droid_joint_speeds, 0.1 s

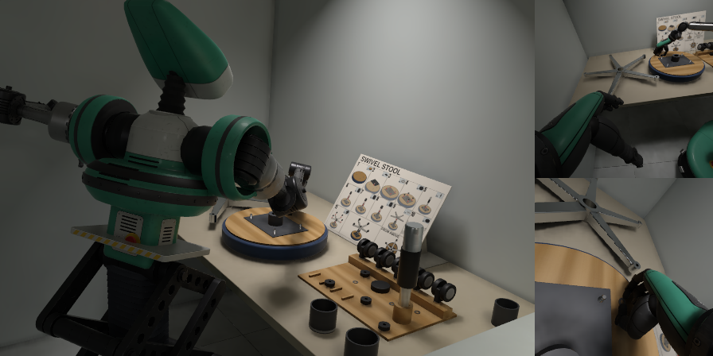R joints 68 2 -33 45 35 -55 -14, 723 -37 56, 0 1 -100, 85 53 0, 3, tips 18 33 106, 19 58 108, 7 44 67, -10 40 59, -21 40 54. L joints 79 111 -79 88 147 -68 -45, 371 524 229, -15 -46 -88, -96 29 0, 96, tips 15 12 123, 21 -106 124, 4 -106 125, -12 -107 122, -28 -104 102. Torso joints 142. Base. Camera -989 -841 761, 85 44 -29, 48 -88 5

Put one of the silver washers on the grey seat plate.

[-0.07, 0.08, -0.01, 0.33, -0.05, -0.19, 0.15, 1.00, 0.000, 0.000, 0.000, 0.000, 0.000, 0.000, 0.000, 0.000, -0.010, 0.000, 0.000, 0.000, -0.003, 0.008, -0.012, 0.00, 0.01, 0.00, 0.01, 0.00, 0.00, 0.00, 0.00, 0.000, 0.000, 0.000, 0.000, 0.000, 0.000, 0.000, 0.000, 0.000, 0.000, 0.000, 0.000, 0.000, 0.000, 0.000, 0.000, 0.000, 0.000, 0.00]
